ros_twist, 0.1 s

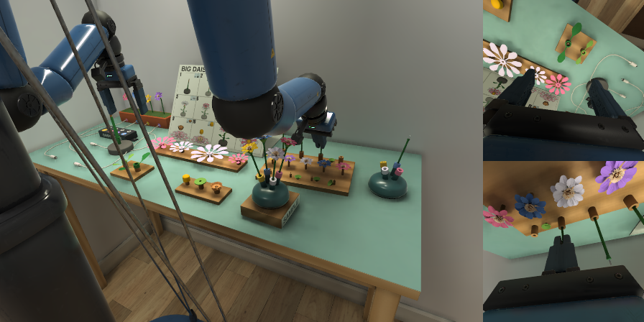R 571 -220 78, 52 -5 -85, 9 100 0, 3. L 330 292 211, 10 3 -99, -29 96 0, 94. Base. Camera -201 -403 455, 75 45 -48, 48 -87 -7

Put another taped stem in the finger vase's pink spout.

right_twist: {linear: {x: 0.001, y: 0.000, z: 0.127}, angular: {x: 0.00, y: 0.00, z: 0.00}}
right_gripper: {position: 0.000}
left_twist: {linear: {x: 0.000, y: 0.000, z: 0.000}, angular: {x: 0.00, y: 0.00, z: 0.00}}
left_gripper: {position: 0.094}
cmd_vel: {linear: {x: 0.000, y: 0.000}, angular: {z: 0.00}}
